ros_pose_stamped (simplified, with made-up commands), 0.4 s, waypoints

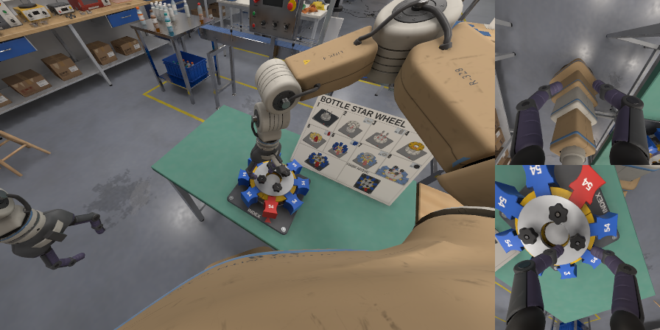R 360 -160 148, 0 0 -100, -11 99 0, 42, tips 0 -30 146, 0 29 146. L 289 347 153, 0 0 -100, 83 -56 0, 47, tips 0 32 146, 0 -32 146. Base. Head -17 54. Camera 87 -20 620, 55 -17 -81, -30 -95 0
right_pose: {position: {x: 0.3595, y: -0.1605, z: 0.1480}, orientation: {x: 0.054, y: -0.999, z: 0.000, w: 0.001}}
right_gripper: {position: 0.0421}
right_thumb: {thumb_x: 0.0000, thumb_y: -0.0298, thumb_z: 0.1460}
right_index: {index_x: 0.0000, index_y: 0.0289, index_z: 0.1463}
left_pose: {position: {x: 0.2887, y: 0.3472, z: 0.1525}, orientation: {x: 0.884, y: 0.467, z: 0.001, w: 0.000}}
left_gripper: {position: 0.0474}
left_thumb: {thumb_x: 0.0000, thumb_y: 0.0323, thumb_z: 0.1456}
left_index: {index_x: 0.0000, index_y: -0.0317, index_z: 0.1461}
base: {forward: 0.0000, left: 0.0000, turn_left: 0.000}
head: {pan: -0.301, tilt: 0.949}

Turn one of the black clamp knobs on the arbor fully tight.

right_pose: {position: {x: 0.3603, y: -0.1607, z: 0.1223}, orientation: {x: 0.068, y: -0.998, z: -0.001, w: 0.002}}
right_gripper: {position: 0.0419}
right_thumb: {thumb_x: 0.0000, thumb_y: -0.0299, thumb_z: 0.1460}
right_index: {index_x: 0.0000, index_y: 0.0290, index_z: 0.1463}
left_pose: {position: {x: 0.2888, y: 0.3470, z: 0.1524}, orientation: {x: 0.884, y: 0.467, z: 0.001, w: 0.000}}
left_gripper: {position: 0.0475}
left_thumb: {thumb_x: 0.0000, thumb_y: 0.0322, thumb_z: 0.1456}
base: {forward: -0.0001, left: -0.0002, turn_left: 0.000}
head: {pan: -0.299, tilt: 0.950}
